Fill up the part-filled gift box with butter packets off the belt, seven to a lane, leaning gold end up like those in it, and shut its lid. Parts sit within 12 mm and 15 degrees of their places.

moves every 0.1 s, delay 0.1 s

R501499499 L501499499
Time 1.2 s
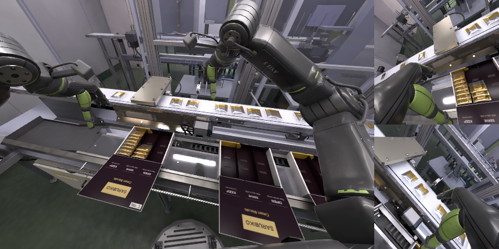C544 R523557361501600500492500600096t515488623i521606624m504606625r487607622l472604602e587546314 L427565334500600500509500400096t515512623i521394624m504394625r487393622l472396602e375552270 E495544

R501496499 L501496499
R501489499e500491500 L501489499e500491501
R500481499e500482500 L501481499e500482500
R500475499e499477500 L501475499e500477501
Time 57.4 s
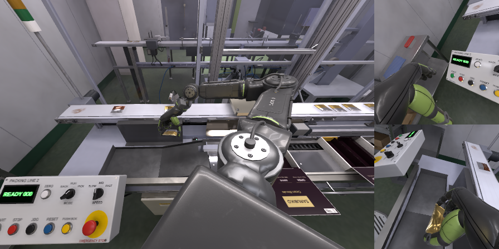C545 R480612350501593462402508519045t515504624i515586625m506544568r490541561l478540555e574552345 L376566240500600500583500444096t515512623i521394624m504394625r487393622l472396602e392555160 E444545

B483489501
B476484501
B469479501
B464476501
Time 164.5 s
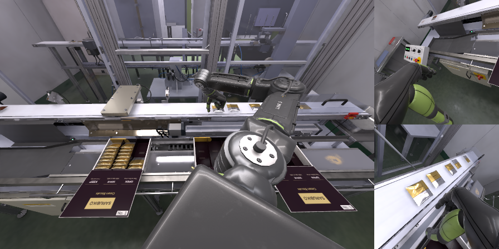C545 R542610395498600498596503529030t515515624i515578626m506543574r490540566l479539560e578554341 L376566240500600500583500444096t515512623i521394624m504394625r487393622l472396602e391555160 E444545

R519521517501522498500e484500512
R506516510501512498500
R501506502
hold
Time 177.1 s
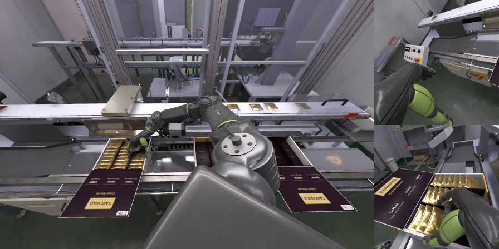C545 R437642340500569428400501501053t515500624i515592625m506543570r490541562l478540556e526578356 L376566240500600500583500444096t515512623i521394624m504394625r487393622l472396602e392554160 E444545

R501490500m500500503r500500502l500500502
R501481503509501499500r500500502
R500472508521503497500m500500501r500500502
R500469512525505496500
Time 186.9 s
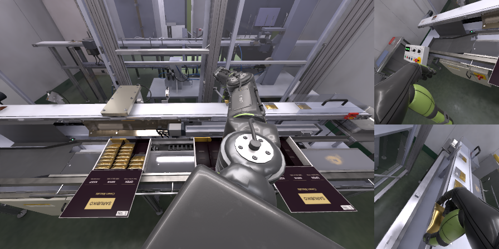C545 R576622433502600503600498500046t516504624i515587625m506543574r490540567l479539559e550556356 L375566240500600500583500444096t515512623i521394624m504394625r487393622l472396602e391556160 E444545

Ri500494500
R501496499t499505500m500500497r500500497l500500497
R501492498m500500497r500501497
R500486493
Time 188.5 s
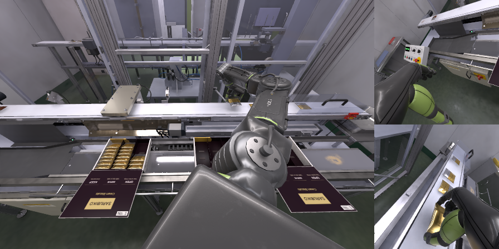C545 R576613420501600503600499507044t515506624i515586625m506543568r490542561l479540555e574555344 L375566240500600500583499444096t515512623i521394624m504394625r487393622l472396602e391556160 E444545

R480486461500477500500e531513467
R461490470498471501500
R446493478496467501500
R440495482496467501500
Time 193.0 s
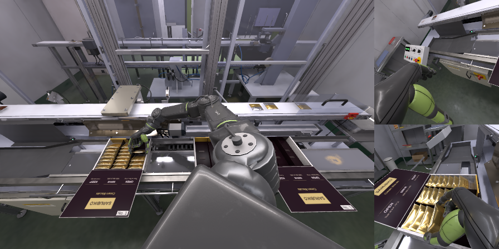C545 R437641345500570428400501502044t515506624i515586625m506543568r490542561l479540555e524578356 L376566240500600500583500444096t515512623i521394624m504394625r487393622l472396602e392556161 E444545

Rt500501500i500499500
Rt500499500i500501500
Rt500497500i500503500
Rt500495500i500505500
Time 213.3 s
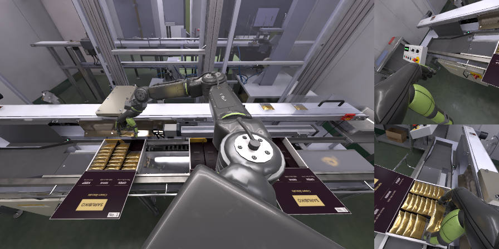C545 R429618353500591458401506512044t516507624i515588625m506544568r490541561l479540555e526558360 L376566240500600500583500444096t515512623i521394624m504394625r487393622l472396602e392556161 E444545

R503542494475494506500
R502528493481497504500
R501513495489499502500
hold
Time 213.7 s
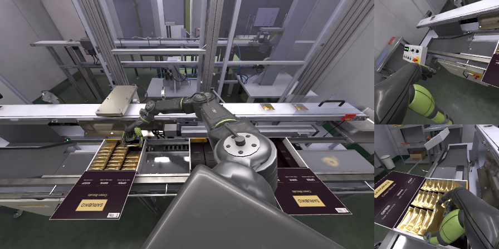C545 R430635350499571430400501502044t516507624i515588625m506544568r490541561l479540555e518576356 L376566240500600500583500444096t515512623i521394624m504394625r487393622l472396602e392556160 E444545

hold
hold
R500505502501500500500
R500510504e493511495
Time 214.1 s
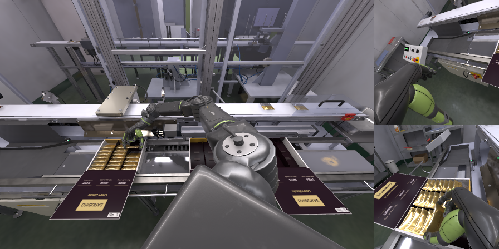C545 R430636350499569427400500501044t516507624i515588625m506544568r490541561l479540555e517578355 L376566240500600500583500444096t515512623i521394624m504394625r487393622l472396602e392556161 E444545

R500512502
R501511500t499504500
R501507499
R501503499t499503500i500497500
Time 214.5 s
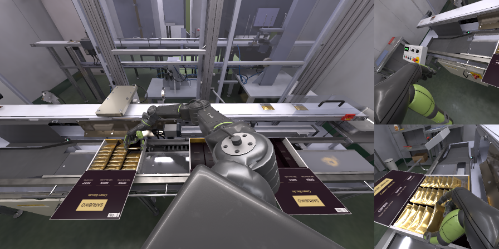C545 R430641351499569428400500501044t516507624i515588625m506544568r490541561l479540555e515582353 L376566240500600500583500444096t515512623i521394624m504394625r487393622l472396602e392556161 E444545

Rt500501500i500499500
Rt501499500i500501500
R500499500t501497500i500503500
Rt501495500i500505500
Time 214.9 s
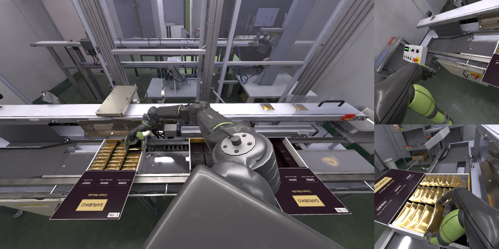C545 R430642351499569428400500501045t515506624i515588625m506544568r490541561l479540555e515583353 L376566240500600500583500444096t515512623i521394624m504394625r487393622l472396602e392556161 E444545

hold
R501499499t500497500i500503500
hold
R501498499
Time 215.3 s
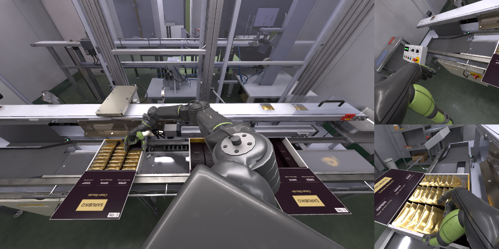C545 R430642351499569428400500501052t516502624i515593625m506544568r490541561l479540555e514583353 L376566240500600500583500444096t515512623i521394624m504394625r487393622l472396602e392556161 E444545

R501493499
R500486501502500499500i500499500m500500501r500500501l500500501
R500477505514502497500t499500500m500500503r500500502l500500502
R500470510524504496500m500500504r500499503
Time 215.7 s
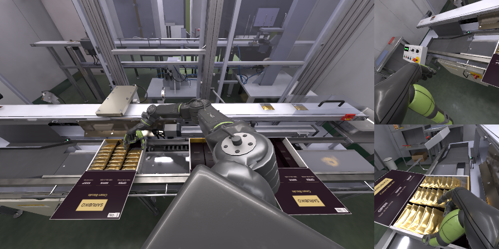C545 R430639351500572430400502502052t516501624i515593625m506544569r490541562l479540556e516581354 L376566240500600500583500444096t515512623i521394624m504394625r487393622l472396602e392556161 E444545

R501470512523506496500m500500504r500499503l500500502
R501477512517507496500
R500487508509504497500m500500502r500500502
R500495503503501499500l500499501
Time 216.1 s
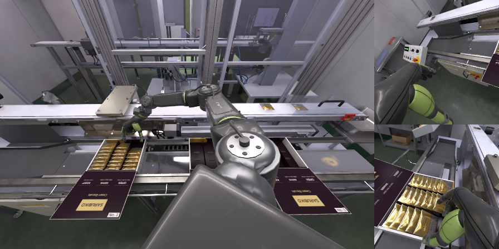C545 R430629357500589454401506512052t515501624i515593625m506543573r491540565l478540558e523568359 L376566240500600500583500444096t515512623i521394624m504394625r487393622l472396602e392556161 E444545

hold
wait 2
Rl501500501
R500498498
R500498498
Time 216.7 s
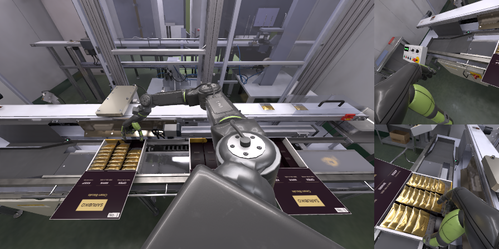C545 R430629358501589455401506512052t515501624i515593625m506543574r491540566l479539559e524567359 L376566240500600500583500444096t515512623i521394624m504394625r487393622l472396602e392556161 E444545

hold
hold
R502488506503505499500t500507500i500493500
R506477513506510497500t500513500i500487500
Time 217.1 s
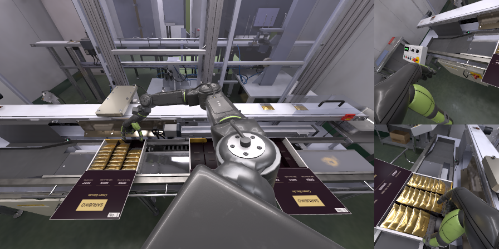C545 R430628357501589455401507512052t515501624i515593625m506543574r491540566l479539560e524567359 L376566240500600500583500444096t515512623i521394624m504394625r487393622l472396602e392556161 E444545

R522471518508513495500t500513500i500488500e526472503
R540471519509515495500t500503500i500497500
R552475519509515496500t500504500i501496500m500500498r499500498l500500498
R556481516508513496500t500499500i500498500m499500500r499500500l500499500
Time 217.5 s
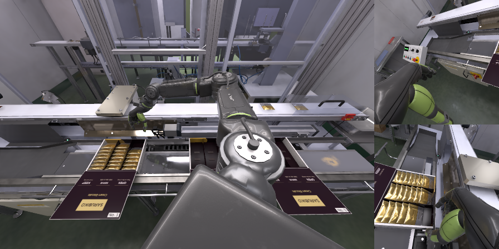C545 R442616366498594467406510534035t515513624i515581625m506543574r491540566l479539560e535556360 L376566240500600500583500444096t515512623i521394624m504394625r487393622l472396602e392555161 E444545

R557484515507512496500t500503500i500495500m500500499r500500499l500500499
R557484515506512496500i500499500m500500501r500500501l500500501
R557483515506511496500t500504500i500496500m500500499r500500499l500500499
R556483515507511496500t500501500i500501500m500500501r500500501l500500501
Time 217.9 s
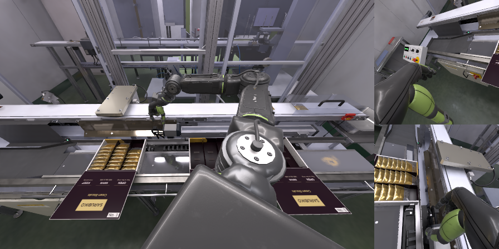C545 R466610373498597477415510552030t515515624i515577625m506543574r490540565l479539559e558553354 L376566240500600500583500444096t515512623i521394624m504394625r487393622l472396602e392556161 E444545

R557485515506512496500i500501500
R557487516506513497500
R557490518505515498500
R557493520504516498500e531504469
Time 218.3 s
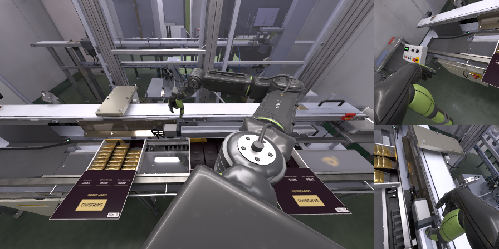C545 R491604380499599487427508568030t515516624i515578625m506543574r490540566l479539560e577553342 L376566240500600500583500444096t515512623i521394624m504394625r487393622l472396602e391556161 E444545

R557496521504516498500e526505472
R557496521504516498500e524503472
R557496521503516498500e521501473
R556496521503516498500e517501476
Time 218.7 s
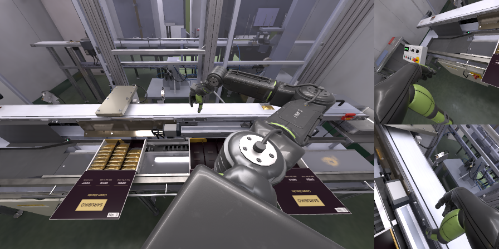C545 R516603389498600493446505584030t515516624i515578625m506543574r490540566l479539560e590554329 L376566240500600500583500444096t515512623i521394624m504394625r487393622l472396602e391555161 E444545

R556496522504517499500e514501478
R553496520504516499500e512501480
R544496516504513498500e508500486
R531497511503509499500e504500492
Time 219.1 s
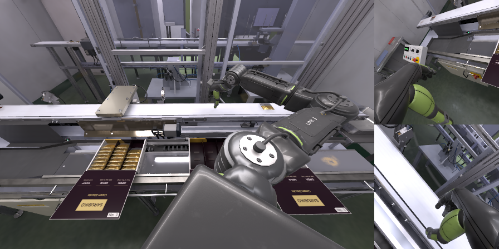C545 R539602399499600498468501595030t515516624i515578625m506543574r490540566l479539560e596555319 L375566240500600500583500444096t515512623i521394624m504394625r487393622l472396602e391556161 E444545

R516498506501505499500e502502496
R504499502e500501500
Re500500500
R499499499
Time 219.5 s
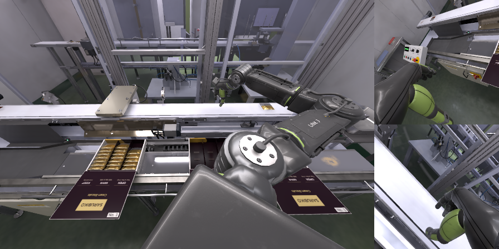C545 R546602401500600500474500597030t515516624i515578625m506543574r490540566l479539560e597555317 L375566240500600500583500444096t515512623i521394624m504394625r487393622l472396602e391556161 E444545

hold
hold
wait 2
R498499499
hold
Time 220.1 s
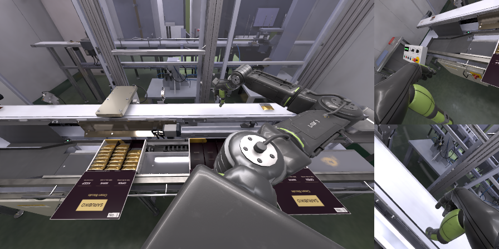C545 R545602401500600500474500596030t515516624i515578625m506543574r490540566l479539560e597556317 L375566240500600500583500444096t515512623i521394624m504394625r487393622l472396602e391556161 E444545

hold
hold
B498499500
R499498500 B493495500
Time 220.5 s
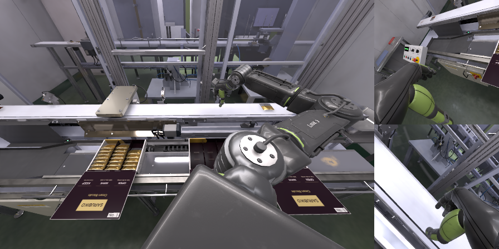C545 R545602401500600500474500596030t515516624i515578625m506543574r490540566l479539560e597556317 L375566240500600500583500444096t515512623i521394624m504394625r487393622l472396602e391556161 E444545

B484489500
B475483501
R506500499 B468478501
B461474501
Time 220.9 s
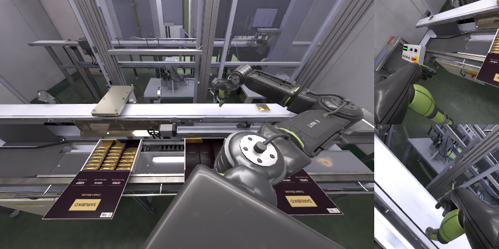C545 R546602401500600500474500596030t515516624i515578625m506543574r490540566l479539560e599556317 L376567240501600500583499444096t515512623i521394624m504394625r487393622l472396602e393556161 E444545

B455470501
B451466501
B448464501
B445463501
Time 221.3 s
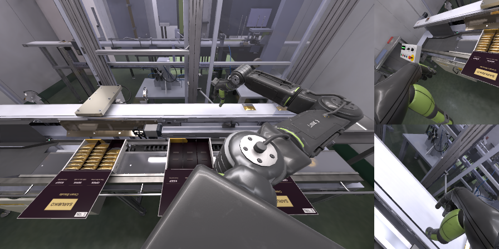C545 R545602401500600500474500596030t515516624i515578625m506543574r490540566l479539560e594556317 L376566240500600500583500444096t515512623i521394624m504394625r487393622l472396602e388556161 E444545

B443462501
B444462501
B446463501
B449465501
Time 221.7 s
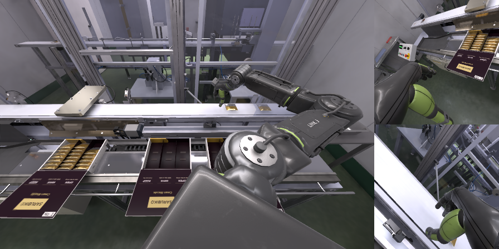C545 R545602401500600500474500596030t515516624i515578625m506543574r490540566l479539560e593556318 L375566240500600500583500444096t515512623i521394624m504394625r487393622l472396602e387556161 E444545

B452467501
B458471501
B464475501
B471480501
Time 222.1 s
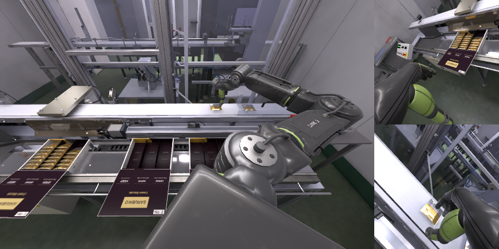C545 R545602401499600500474500596030t515516624i515578625m506543574r490540566l479539560e594556317 L375566240500600500583500444096t515512623i521394624m504394625r487393622l472396602e388556161 E444545

B478486501
B487492500
hold
hold
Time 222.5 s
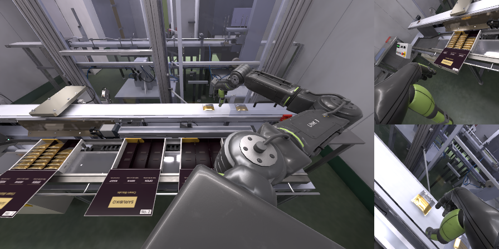C545 R544602401499600500474500596030t515516624i515578625m506543574r490540566l479539560e595556318 L375566240500600500583500444096t515512623i521394624m504394625r487393622l472396602e390556160 E444545

hold
hold
hold
hold
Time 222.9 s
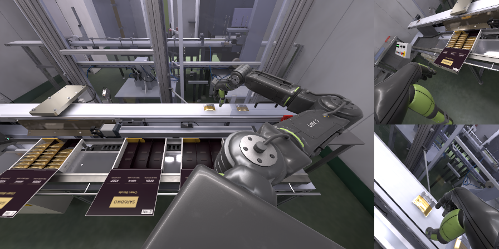C545 R545602401500600500474500596030t515516624i515578625m506543574r490540566l479539560e598556317 L376566240500600500583500444096t515512623i521394624m504394625r487393622l472396602e392556161 E444545

hold
hold
R498499500500499500500
R497500502500493500500
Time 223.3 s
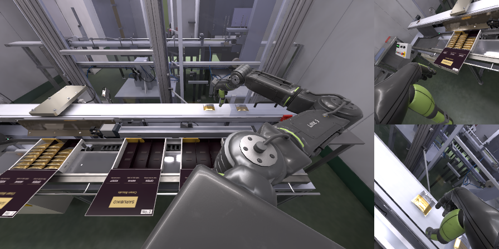C545 R545602401500600500474500596030t515516624i515578625m506543574r490540566l479539560e597556317 L376566240500600500583500444096t515512623i521394624m504394625r487393622l472396602e391556161 E444545

R496502504500486500500
R495505506500477500500
R493507509500470500500e492508513
R491507510500467500500
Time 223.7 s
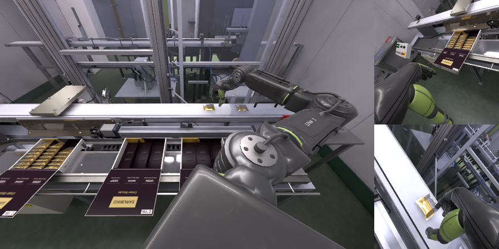C545 R543604404500600499449501586030t515516624i515578625m506543574r490540566l479539560e596556319 L376566240500600500583500444096t515512623i521394624m504394625r487393622l472396602e391556161 E444545

R491507510501467499500
R492507510501467499500
R492507510500467500500
R492508511501467500500
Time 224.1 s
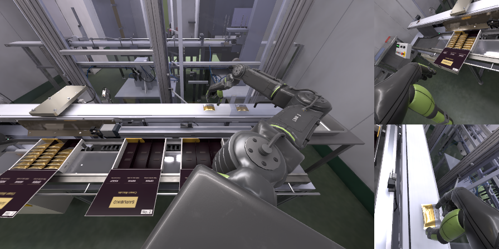C545 R540608408500600499415500552030t515516624i515578625m506543574r490540566l479539560e590559328 L376566240500600500583500444096t515512623i521394624m504394625r487393622l472396602e391556161 E444545

R492510514503467499500
R494514525508473498500
R496518535513480499500
R499516534514487499500
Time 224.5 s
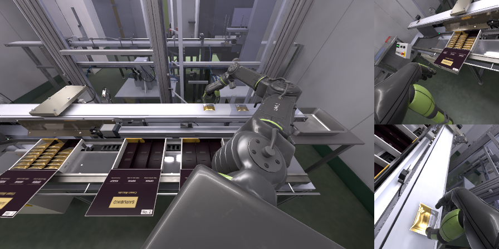C545 R537614418500600507401499511030t515516624i515578625m506543574r490540566l479539560e577557342 L375566240500600500583500444096t515512623i521394624m504394625r487393622l472396602e391556160 E444545

R500511526512493499500
R501505513507497500500
R501501503
hold
